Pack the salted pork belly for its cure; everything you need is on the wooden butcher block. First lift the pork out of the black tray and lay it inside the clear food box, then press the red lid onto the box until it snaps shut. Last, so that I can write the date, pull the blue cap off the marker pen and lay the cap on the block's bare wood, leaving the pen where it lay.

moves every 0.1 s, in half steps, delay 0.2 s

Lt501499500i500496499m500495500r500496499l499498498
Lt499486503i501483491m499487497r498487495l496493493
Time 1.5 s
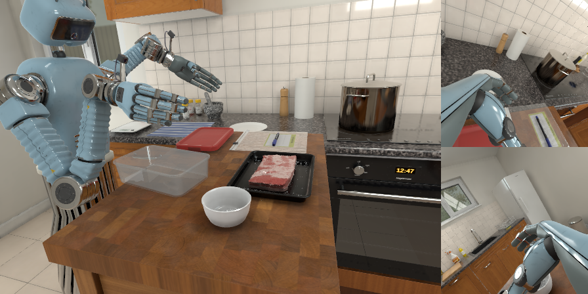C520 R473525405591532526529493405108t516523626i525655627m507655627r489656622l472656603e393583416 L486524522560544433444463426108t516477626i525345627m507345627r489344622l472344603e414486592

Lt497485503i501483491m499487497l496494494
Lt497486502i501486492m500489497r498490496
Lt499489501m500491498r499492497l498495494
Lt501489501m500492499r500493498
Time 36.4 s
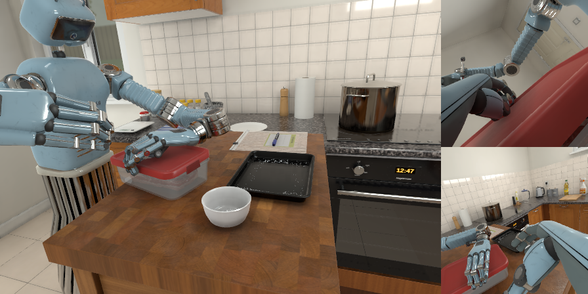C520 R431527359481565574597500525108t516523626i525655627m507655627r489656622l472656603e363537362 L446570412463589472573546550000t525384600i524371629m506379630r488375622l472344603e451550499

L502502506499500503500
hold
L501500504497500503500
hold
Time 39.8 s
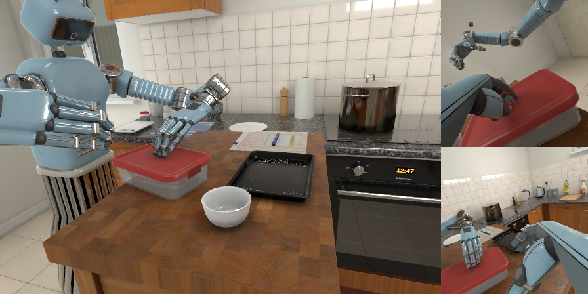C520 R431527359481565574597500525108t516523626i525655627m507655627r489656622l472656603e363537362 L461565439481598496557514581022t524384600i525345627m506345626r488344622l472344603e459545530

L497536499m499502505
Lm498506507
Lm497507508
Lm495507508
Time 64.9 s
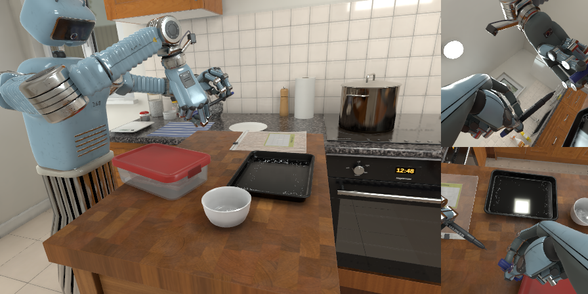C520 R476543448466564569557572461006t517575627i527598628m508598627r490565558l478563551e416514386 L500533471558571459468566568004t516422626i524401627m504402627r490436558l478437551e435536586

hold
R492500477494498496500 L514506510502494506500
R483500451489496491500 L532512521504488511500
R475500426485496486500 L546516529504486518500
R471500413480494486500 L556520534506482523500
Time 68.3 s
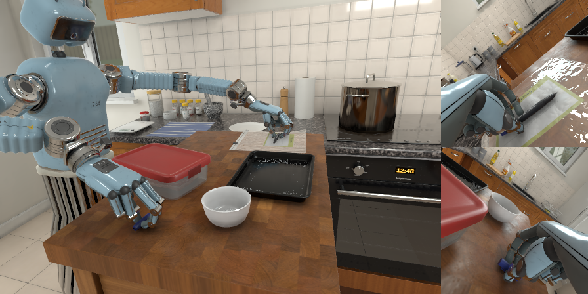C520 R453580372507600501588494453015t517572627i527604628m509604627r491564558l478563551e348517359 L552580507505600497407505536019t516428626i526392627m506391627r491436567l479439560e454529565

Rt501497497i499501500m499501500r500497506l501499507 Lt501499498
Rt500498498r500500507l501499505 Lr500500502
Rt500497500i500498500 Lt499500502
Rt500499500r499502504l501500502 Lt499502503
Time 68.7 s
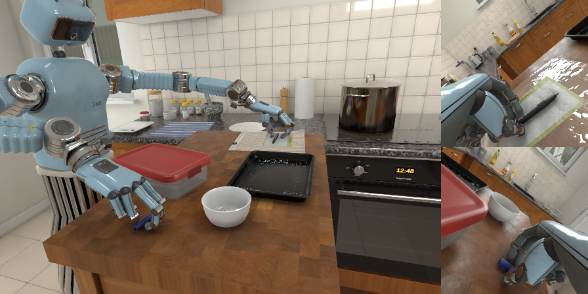C520 R453581372507600501588495453029t518567624i525612627m507612627r491562567l479561560e348517359 L552580507505600497407505536022t517429624i526391627m507390627r491436570l479440562e453529565

Rt500498500m499499500l501500502 Lt499501500
Rt500501500r500500501 Lt500500497
Rr500500501
Rt499500502 Lt500500498
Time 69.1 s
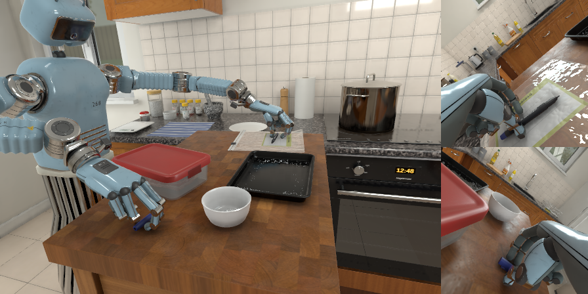C520 R453581372507600501588495453030t517565624i526612627m507612627r490563571l479560563e348517359 L552580507505600497407505536024t516431626i526391627m507390627r491437571l479439563e454529565

Rt499502500 Lt500503500
Rt500503498 Lt500501500i500503499m500503499r500500498l501500498
Rt500502496 Lt500496500i499506499m500506499r500500496l501500496
Lt500493499i499507499m500507499
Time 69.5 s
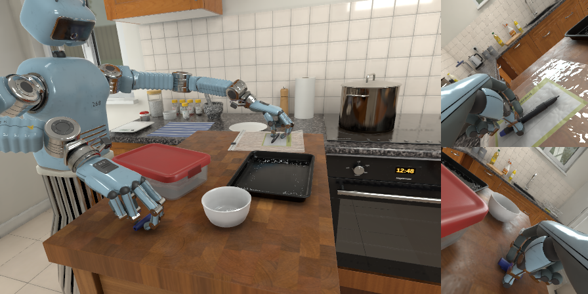C520 R453581372506600501588495453027t517568626i526612627m506611627r491563572l479560563e348517359 L552581507505600497407505536021t517428625i526391627m507391627r491437571l479439562e453529565

Rt499493500 Lr499500496l501500496
Rt499492501m501500500 Lt499507501i501495501m500495501r499500503l500500502
Rt499493501 Lt499511500i501493501m500493501r500501504l500500502
Rt499496501 Lt500507500i501494501m500494501
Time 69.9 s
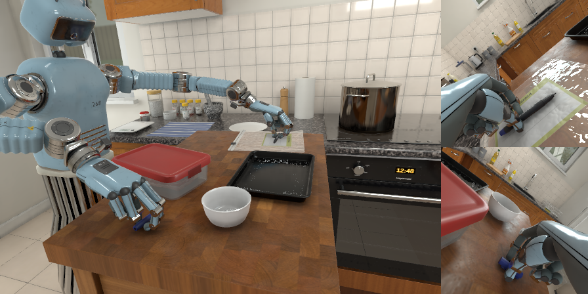C520 R453581372507600501588495453023t517572625i526612627m506611627r491563572l479560563e348517359 L552581507505600497407505536008t517421626i525397626m507397626r491437566l479439558e453529565

Lt500506499m500498500r500500502l501500502
Rt499497500 Lt501498498r500499501
Rt500498500m499500500 Lt501497498i500501500l501500502
Lt500499501
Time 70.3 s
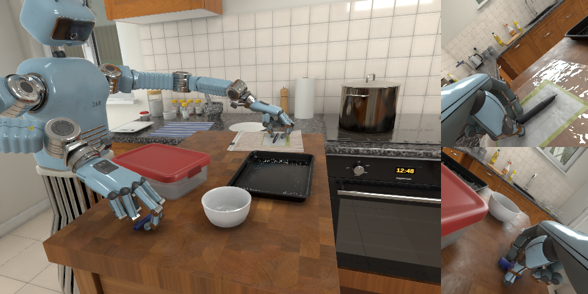C520 R453581372507600501588495453028t516567626i526612627m507611627r491563572l479560563e348517359 L552580507505600497407505536024t516431625i526390627m507390627r491437571l479440562e453529565

Lt500501502
Lt500501500
Lt500500497
hold
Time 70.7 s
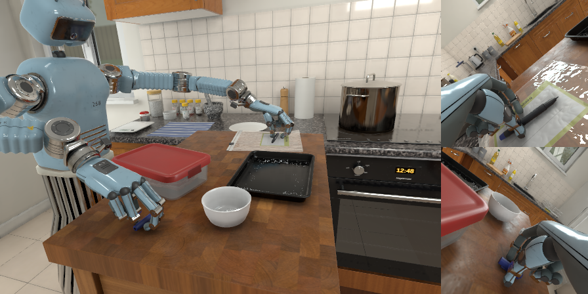C520 R453581372507600501588495453028t516567626i526612627m506611627r491563572l479560563e348517359 L552580507505600497407505536023t516430627i526391627m507390627r491437572l479440563e454529565

Lt500501499
Lt500503500
Lt499504501
hold
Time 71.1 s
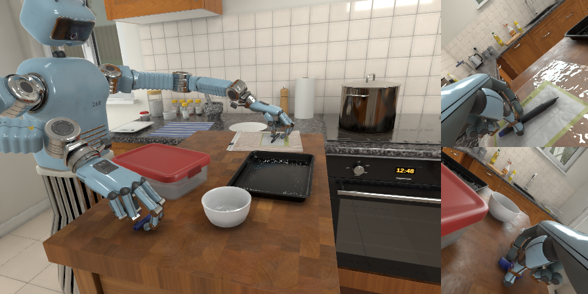C520 R453581372507600501588495453028t516567626i526612627m506611627r491563572l479560563e348517359 L552580507505600497407505536021t517428625i526391627m507390627r491437572l479440563e453529565

hold
hold
hold
R500488500t500488501i500509500m500510500 L500486500t500512501i500490500m500490500
R500474500t500474501i500521500m500521500 L500472500t500527501i500478500m500478500
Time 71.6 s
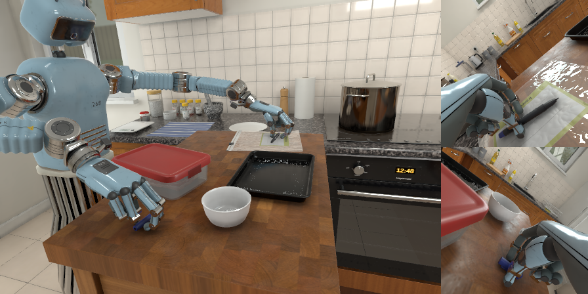C520 R453581372507600501588495453028t516567626i526612627m506611627r491563572l479560563e348517359 L552580507505600497407505536024t516431626i526391627m507390627r491437572l479440563e453529565

R500458500t500477501 L500456500t500524501i500479500m500480500
R500446500t500489500 L498442501498500501500t500513500
R499430498505500496500t500499500 L491426503491500503500t500503500
R497420497515500493500t500502500 L481420506483500506500t500499500e489460525
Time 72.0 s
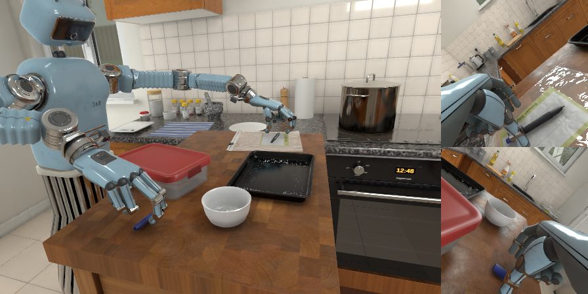C520 R453574372507600501588495453070t516544628i526631627m506631627r491563572l479560563e348514360 L552573507505600497407506536068t516454628i526370628m507370627r491437572l479440563e454526565

R495428497523498488500 L473428509475502508500
R496442495528498484500 L468446511468502513500
R498456494530498483500 L465460510467502513500
R498462494530498483500 L463466510467502513500
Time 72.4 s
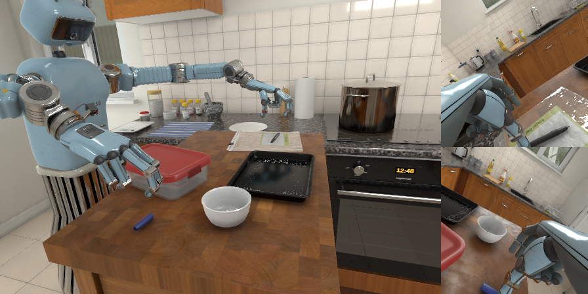C520 R453559371513598514588495453070t516545628i526632627m506632627r491563572l479560563e342501362 L547558507500598482407506535070t516454628i526368628m507368627r491437572l479440563e451519571

R496464495530498483500 L464468512465504514500
R496466493531498485500 L466468512465504514500
R496470495529498486500 L470472510468502513500
R497472497527500487500e489486510 L471474508472502512500
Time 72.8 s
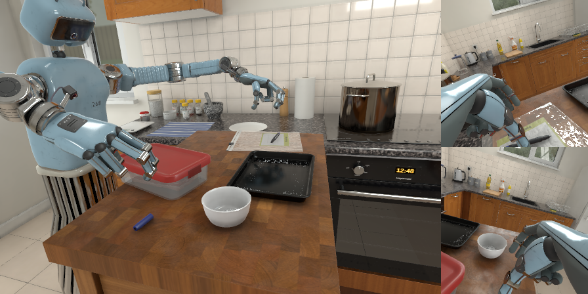C520 R453550371524590536588495453070t516545628i526632627m506632627r491563572l479560563e336490367 L539549509490590458407506536069t516454628i526368628m507368627r491437572l479440563e445518578

R498476494523500488500e489498504 L473476507474502511500
R498478494520500489500 L477480506478502510500
R498480494518500490500 L479482507480500509500
R499482498518498490500 L479484505482500508500
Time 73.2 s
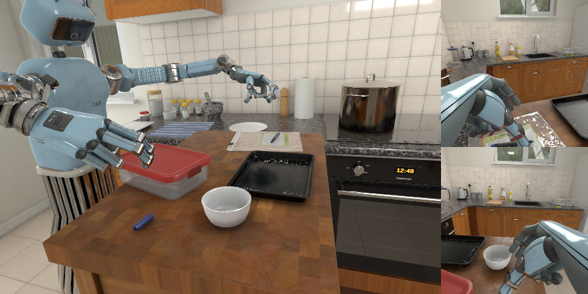C520 R452543371533577554588495453070t516545628i526632627m506632627r491563572l479560563e333487369 L532543510481577439407506536069t516454628i526368628m507368627r491437572l479440563e439520585

R498484501518498490500 L480484505481502506500
R498486501515498493500 L483486506483502506500
R498492501507500496500 L491492503
hold
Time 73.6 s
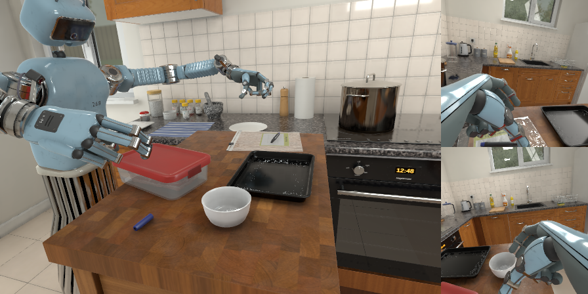C520 R452540371538568563588495453070t516545628i526632627m506632627r491563572l479560563e331491368 L528539510478568430407506536069t516454628i526368628m507368627r491437572l479440563e436521587

R500500500
L500500500
hold
hold
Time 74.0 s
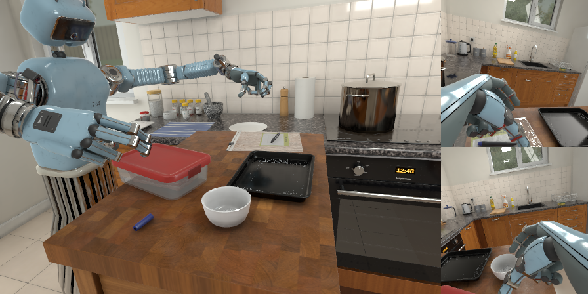C520 R453539371539567564588494453070t516545628i526632627m506632627r491563572l479560563e330491368 L528538510477566429407506536069t516454628i526368628m507368627r491437572l479440563e436521588

hold
hold
hold
hold
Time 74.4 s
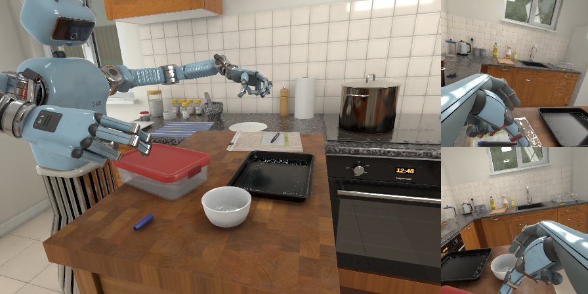C520 R453539371539567564588494453070t516545628i526632627m506632627r491563572l479560563e330491368 L528538510477566429407506536069t516454628i526368628m507368627r491437572l479440563e436521588

hold
hold
hold
hold
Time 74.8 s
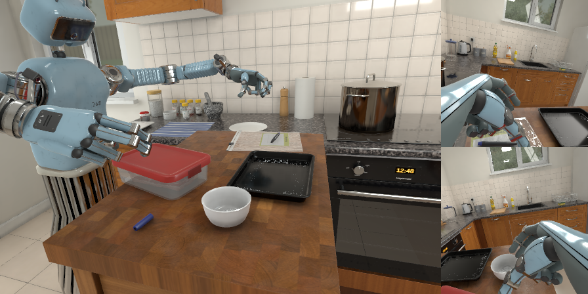C520 R453539371539567564588494453070t516545628i526632627m506632627r491563572l479560563e330491368 L528538510477566429407506536069t516454628i526368628m507368627r491437572l479440563e436521588

done
